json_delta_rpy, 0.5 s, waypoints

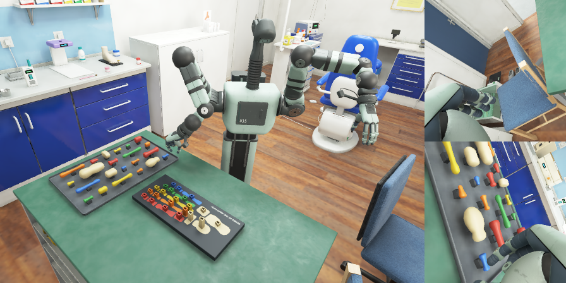R 280 -361 109, -16 6 -99, -33 -94 -1, 12, tips 13 21 104, 13 56 105, 5 37 63, -9 34 55. L 436 352 318, 0 0 -100, -100 0 0, 81, tips 13 10 103, 18 -89 104, 3 -89 105, -11 -90 102. Base. Camera 1265 -235 796, -84 4 -54, 1 100 5

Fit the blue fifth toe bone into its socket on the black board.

{"right": {"position": {"x": -61.6, "y": -57.0, "z": -48.8}, "rotation": {"roll": 0.3, "pitch": 1.9, "yaw": -21.2}, "grip": 0.16, "thumb": {"thumb_x": 0.1, "thumb_y": -0.2, "thumb_z": 0.0}, "index": {"index_x": -0.1, "index_y": 0.3, "index_z": 0.0}, "middle": {"middle_x": 0.0, "middle_y": 0.0, "middle_z": 0.1}, "ring": {"ring_x": 0.0, "ring_y": 0.1, "ring_z": -0.2}}, "left": {"position": {"x": -0.3, "y": -0.4, "z": 0.4}, "rotation": {"roll": 0.0, "pitch": -0.1, "yaw": 0.0}}, "base": {"forward": -0.1, "left": 0.0, "turn_left": 0.0}}
